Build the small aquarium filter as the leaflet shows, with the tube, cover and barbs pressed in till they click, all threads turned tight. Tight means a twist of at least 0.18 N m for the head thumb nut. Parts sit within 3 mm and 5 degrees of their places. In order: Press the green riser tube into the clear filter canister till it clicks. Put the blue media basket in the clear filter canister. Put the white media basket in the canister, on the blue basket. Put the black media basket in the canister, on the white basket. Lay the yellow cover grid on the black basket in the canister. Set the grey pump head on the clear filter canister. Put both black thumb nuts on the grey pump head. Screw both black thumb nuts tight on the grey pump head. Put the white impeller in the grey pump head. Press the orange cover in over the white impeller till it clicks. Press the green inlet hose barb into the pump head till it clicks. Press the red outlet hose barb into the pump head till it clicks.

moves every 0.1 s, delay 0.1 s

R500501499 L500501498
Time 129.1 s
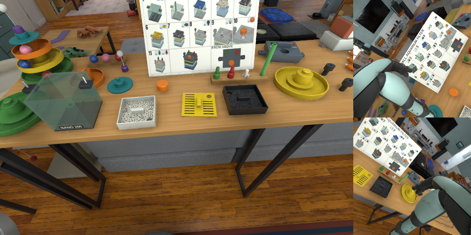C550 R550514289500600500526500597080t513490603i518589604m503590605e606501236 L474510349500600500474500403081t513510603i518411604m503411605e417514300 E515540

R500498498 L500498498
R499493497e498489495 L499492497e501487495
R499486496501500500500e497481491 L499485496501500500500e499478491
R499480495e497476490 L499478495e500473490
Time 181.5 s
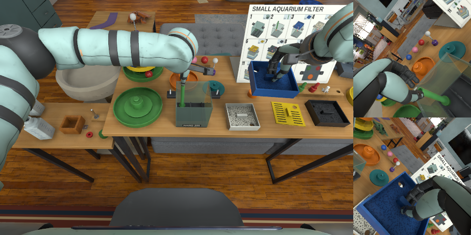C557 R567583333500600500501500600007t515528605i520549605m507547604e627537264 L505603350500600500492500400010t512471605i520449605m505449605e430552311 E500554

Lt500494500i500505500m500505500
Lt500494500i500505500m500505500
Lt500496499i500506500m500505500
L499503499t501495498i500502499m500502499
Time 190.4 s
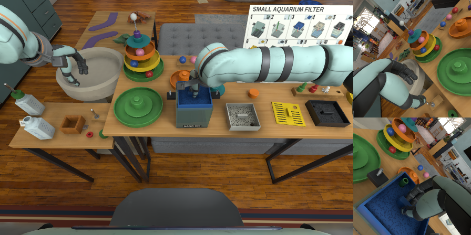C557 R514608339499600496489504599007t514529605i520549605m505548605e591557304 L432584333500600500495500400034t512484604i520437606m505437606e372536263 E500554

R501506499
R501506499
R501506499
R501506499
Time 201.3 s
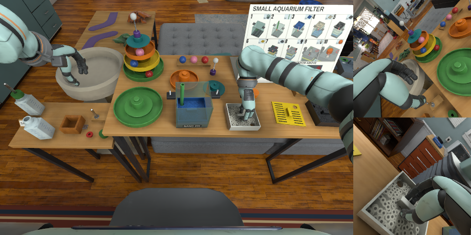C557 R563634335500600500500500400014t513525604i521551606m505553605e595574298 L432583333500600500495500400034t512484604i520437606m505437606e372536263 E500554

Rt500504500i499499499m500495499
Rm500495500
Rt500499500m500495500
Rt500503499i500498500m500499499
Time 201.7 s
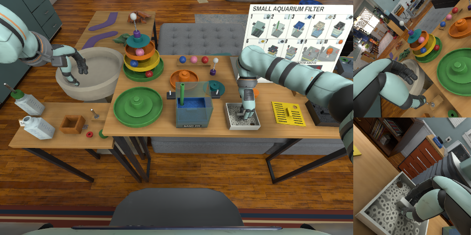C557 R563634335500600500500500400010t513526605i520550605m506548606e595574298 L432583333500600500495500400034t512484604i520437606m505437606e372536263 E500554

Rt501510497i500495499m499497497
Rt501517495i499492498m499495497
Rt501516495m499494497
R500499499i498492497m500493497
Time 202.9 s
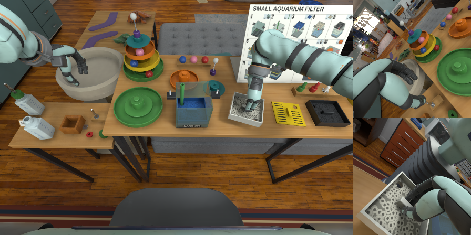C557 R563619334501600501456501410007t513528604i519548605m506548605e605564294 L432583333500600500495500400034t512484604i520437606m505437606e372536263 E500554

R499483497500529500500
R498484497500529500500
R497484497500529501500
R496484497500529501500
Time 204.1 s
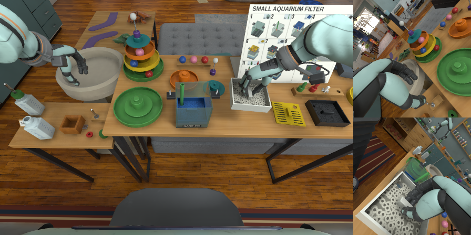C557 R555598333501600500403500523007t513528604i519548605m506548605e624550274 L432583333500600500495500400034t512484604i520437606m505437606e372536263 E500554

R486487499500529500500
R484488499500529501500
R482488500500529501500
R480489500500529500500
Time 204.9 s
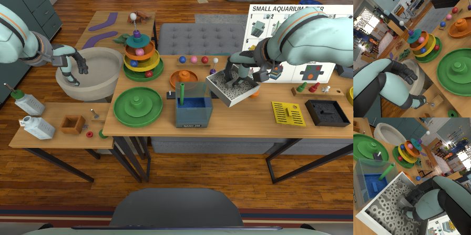C557 R537588334501600500457500590007t513528604i519548605m506548605e615540284 L432583333500600500495500400034t512484604i520437606m505437606e372536263 E500554

R461499505500528500500
R456505506500525500500e444488541
R459511507500519501500e447493533
R469518507500512501500e461501522
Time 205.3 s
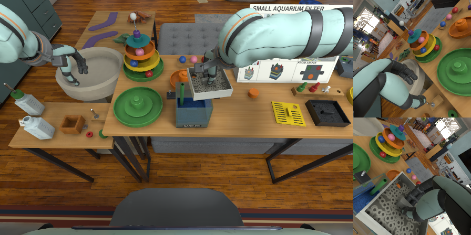C557 R519590337501600500492500600007t513528604i519548605m506548605e594537301 L432584333500600500495500400034t512484604i520437606m505437606e372536263 E500554

R482520504500506501500e475508514
R495520501
R501513499
R502507499
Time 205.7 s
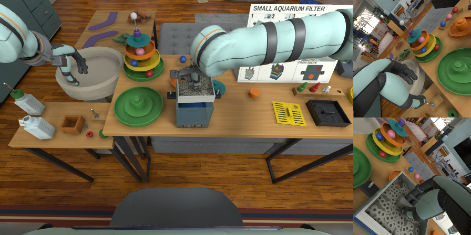C557 R514597339500600500498500600007t513528604i519548605m506548605e588540304 L432583333500600500495500400034t512484604i520437606m505437606e372536263 E500554

hold
hold
hold
R501500499501500500500
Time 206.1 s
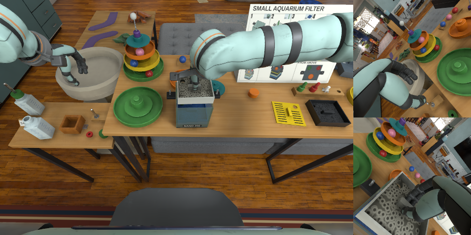C557 R514598339500600500498500600007t513528604i519548605m506548605e588541305 L432583333500600500495500400034t512484604i520437606m505437606e372536263 E500554

R501501500502500501500
R502503500
R502504499
R501505499
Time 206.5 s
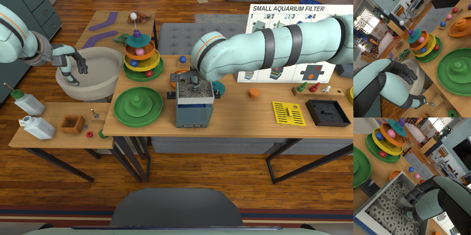C557 R514599339499600502498498600007t513528604i519548605m506548605e588542305 L432583333500600500495500400034t512484604i520437606m505437606e372536263 E500554

R500506499
R500506499
R501506498
R501506498
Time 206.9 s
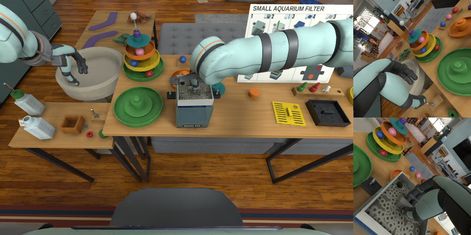C557 R514601339499600502498498600007t513528604i519548605m506548605e588544305 L432583333500600500495500400034t512484604i520437606m505437606e372536263 E500554

R501505499
R501505499
R501506499
R501506499
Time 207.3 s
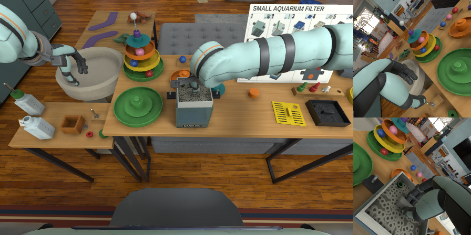C557 R514604339499600502498498600007t513528604i519548605m506548605e588545305 L432583333500600500495500400034t512484604i520437606m505437606e372536263 E500554

R501506498
R501506498
R501506499
R501506499
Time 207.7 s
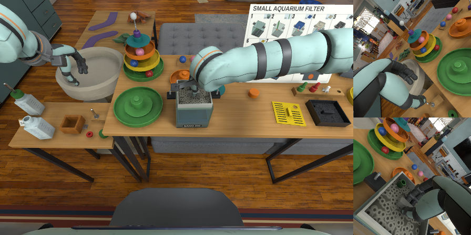C557 R514606339499600502498498600007t513528604i519548605m506548605e588547305 L432583333500600500495500400034t512484604i520437606m505437606e372536263 E500554

R501505499
R501505499
R501506499
R501506499
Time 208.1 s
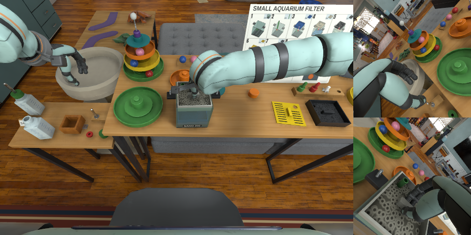C557 R514609339499600502498498600007t513528604i519548605m506548605e587549305 L432583333500600500495500400034t512484604i520437606m505437606e372536263 E500554

R501506498
R501506498
R501506499
R501505499
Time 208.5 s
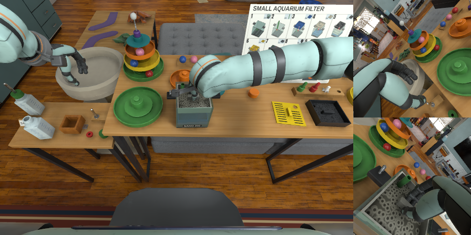C557 R514611339499600502498498600007t513528604i519548605m506548605e587551306 L432583333500600500495500400034t512484604i520437606m505437606e372536263 E500554

R501505499
R501506499
R501506499
R501506499
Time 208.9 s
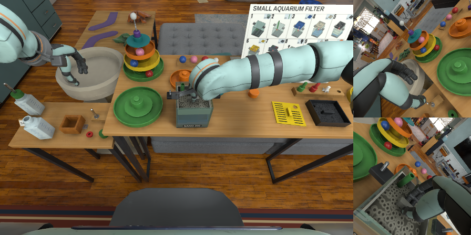C557 R514614339499600502498498600007t513528604i519548605m506548605e587552306 L432583333500600500495500400034t512484604i520437606m505437606e372536263 E500554

R501506499
R501506499
R501506499
R500505498
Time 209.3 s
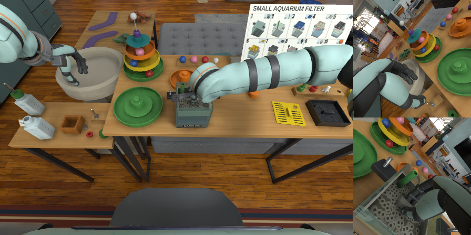C557 R514616339499600502498498600007t513528604i519548605m506548605e587554306 L432583333500600500495500400034t512484604i520437606m505437606e372536263 E500554

R500505498
R501506499
R501506499
R501506499
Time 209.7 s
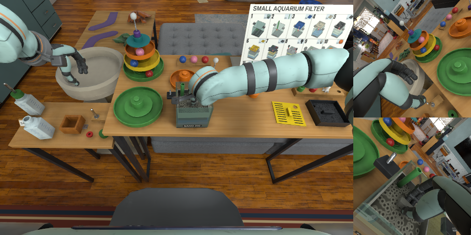C557 R514619339499600502498498600007t513528604i519548605m506548605e587556306 L432583333500600500495500400034t512484604i520437606m505437606e372536263 E500554

R501506499
R501506499
R501506499
R501505499
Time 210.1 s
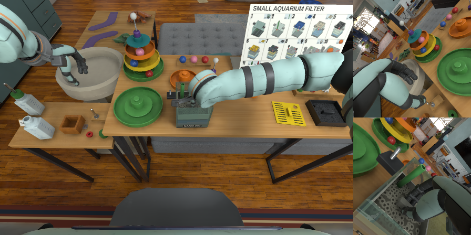C557 R514621339499600502498498600007t513528604i519548605m506548605e586558306 L432583333500600500495500400034t512484604i520437606m505437606e372536263 E500554

R501505499
R501505499
hold
hold
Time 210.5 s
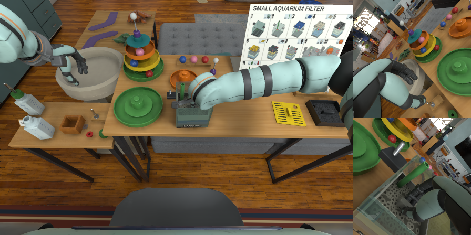C557 R514623339499600502498498600007t513528604i519548605m506548605e586559306 L432583333500600500495500400034t512484604i520437606m505437606e372536263 E500554

Rt501511497i499494498m499495498
Rt500504499i500498499m500498499
Rt500499500i500501500m500501500
Rt500499500i500501500
Rt500498500i500502500m500502500
Rt500498500i500502500m500503500
Rt500495500i500506500m500507500
Rt500495500i500507500m500507500
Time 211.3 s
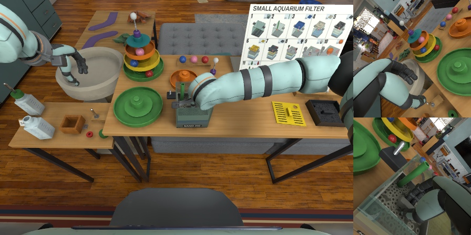C557 R514623339499600502498498600015t513524605i520552605m505553605e586559306 L432583333500600500495500400034t512484604i520437606m505437606e372536263 E500554

hold
hold
R501499499
R501489499
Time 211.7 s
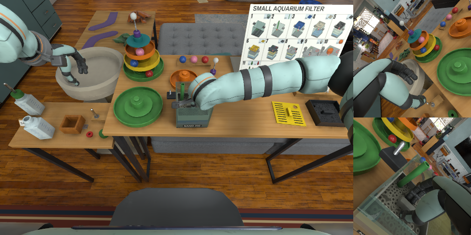C557 R514623339499600502498498600024t512521604i520557605m505558605e586559306 L432583333500600500495500400034t512484604i520437606m505437606e372536263 E500554

R501476499
R501464499
R501455498500501500500
R503451498500502500500e504460496
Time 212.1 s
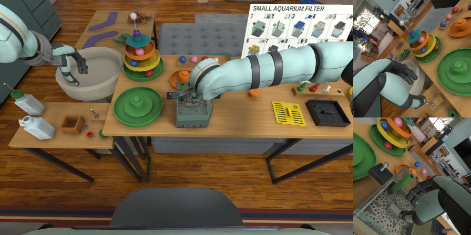C557 R514607339499600502498498600024t512521604i520557605m505558605e588549305 L432583333500600500495500400034t512484604i520437606m505437606e372536263 E500554

R506450498500502500500
R516453497500504500500
R527461495499506500500
R539470495499508500500
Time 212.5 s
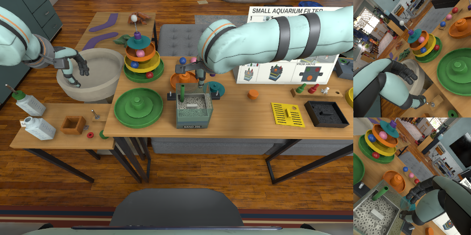C557 R521588338499600502504498600024t512521604i520557605m505558605e594535301 L432585333500600500495500400034t512484604i520437606m505437606e372537263 E500554

R548481494499508499500
R552491493499508499500
R553497493499508499500
R552502493500507500500
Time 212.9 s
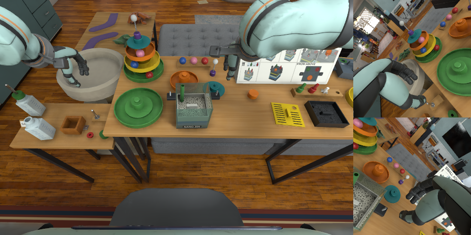C557 R542582336500600501516499599024t512521604i520557605m505558605e609530288 L432585333500600500495500400034t512484604i520437606m505437606e372537263 E500554

R550505493500507500500
R544504494499506499500
R536503495499504499500
R527503496500503499500
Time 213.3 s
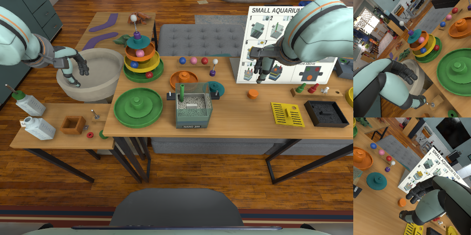C557 R561584334499600500525500597024t512521604i520557605m505558605e621531274 L432584333500600500495500400034t512484604i520437606m505437606e372537264 E500554

R518502497
R509502498
hold
hold
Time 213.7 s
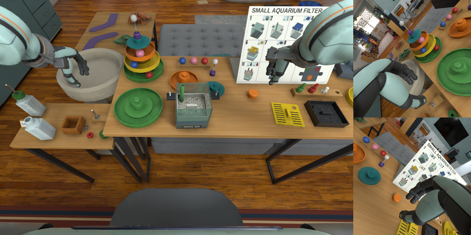C557 R566584333500600501526499597024t512521604i520557605m505558605e623532270 L432585333500600500495500400034t512484604i520437606m505437606e372537264 E500554

hold
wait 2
B500496500
B501490500
B501483500
